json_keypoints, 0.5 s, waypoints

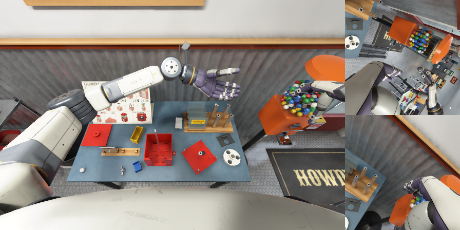R 413 -452 482, 0 0 -100, 100 0 0, 96, tips 15 -12 123, 21 106 124, 4 106 125, -13 107 122, -28 104 102. L 473 -213 546, -35 -88 33, -25 42 87, 96, tips 15 12 123, 21 -106 124, 4 -106 125, -13 -107 122, -28 -104 102. Base. Head 0 56. Camera 121 0 864, 56 0 -83, 0 -100 0
{"right": {"points": [412.6, -452.1, 601.6, 354.6, -452.0, 481.6, 470.6, -451.9, 481.6], "thumb": [14.9, -12.0, 123.1], "index": [21.1, 105.7, 124.2], "middle": [3.9, 106.3, 125.3], "ring": [-12.5, 106.7, 121.6], "little": [-28.1, 104.4, 102.2]}, "left": {"points": [515.6, -107.5, 507.2, 458.8, -188.3, 596.7, 487.9, -237.4, 495.7], "thumb": [15.1, 12.0, 123.1], "index": [21.1, -105.7, 124.2], "middle": [4.0, -106.2, 125.3], "ring": [-12.5, -106.9, 121.6], "little": [-28.2, -104.4, 102.2]}, "base": [0.0, 0.0, 0.000], "head": [-0.002, 0.977]}

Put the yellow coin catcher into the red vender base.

{"right": {"points": [412.6, -451.7, 601.7, 354.6, -451.7, 481.7, 470.6, -451.6, 481.7]}, "left": {"points": [544.4, -52.0, 481.7, 628.5, -56.7, 585.0, 612.0, -156.8, 528.6], "thumb": [15.0, 12.0, 123.1], "index": [21.1, -105.6, 124.2], "ring": [-12.6, -106.9, 121.5]}, "base": [0.0, -0.2, 0.000], "head": [-0.003, 0.977]}
